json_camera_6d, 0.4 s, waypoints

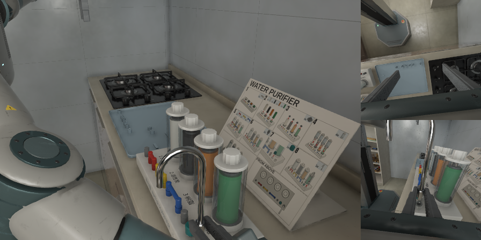R 41 210 557, -32 -12 94, 94 -15 30, 21. L -402 -434 1186, 1 91 41, -37 -37 85, 128. Base. Camera 532, -1 -91 -40
{"right": {"position": [0.041, 0.210, 0.557], "rotation": [-0.104, -0.982, -0.159, 0.941, -0.149, 0.304], "gripper": 0.021}, "left": {"position": [-0.402, -0.434, 1.186], "rotation": [-0.930, 0.156, -0.332, -0.366, -0.374, 0.852], "gripper": 0.128}, "base": [0.000, 0.000, 0.000]}

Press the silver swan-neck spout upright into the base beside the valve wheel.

{"right": {"position": [0.042, 0.210, 0.559], "rotation": [-0.103, -0.982, -0.158, 0.941, -0.148, 0.305], "gripper": 0.000}, "left": {"position": [-0.401, -0.434, 1.186], "rotation": [-0.930, 0.155, -0.332, -0.366, -0.374, 0.852], "gripper": 0.128}, "base": [0.000, 0.000, 0.000]}
